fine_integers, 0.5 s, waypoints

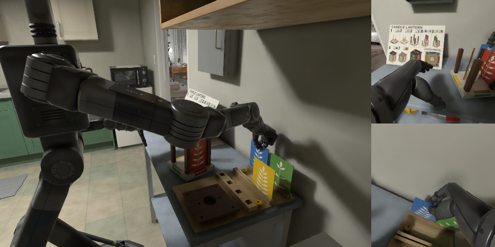R 692 -214 146, 12 20 -97, 99 -8 10, 0, tips 15 38 124, 24 51 125, 6 52 124, -10 42 56, -22 41 51. L 340 155 111, 46 -52 -71, -88 -39 -28, 96, tips 15 12 123, 21 -106 124, 4 -106 125, -13 -107 122, -28 -104 102. Base. Camera 94 -794 540, 38 86 -35, 91 -42 -2
69193,-21443,14619,-22347,-20852,-3434,0,1490,3843,12362,2379,5116,12541,570,5188,12429,-1004,4212,5626,-2176,4139,5109,33998,15463,11057,22331,-16366,11044,9600,1504,1197,12309,2112,-10565,12424,398,-10619,12530,-1256,-10689,12155,-2815,-10437,10222,0,0,0

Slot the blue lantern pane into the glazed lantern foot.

69117,-21249,24846,-22348,-20854,-3427,0,1697,5380,11775,2176,4148,12160,537,4637,12158,-1003,4304,5585,-2133,4127,5104,33979,15461,11070,22325,-16362,11057,9600,1501,1195,12310,2112,-10562,12425,398,-10616,12531,-1257,-10691,12154,-2816,-10435,10223,13,20,1
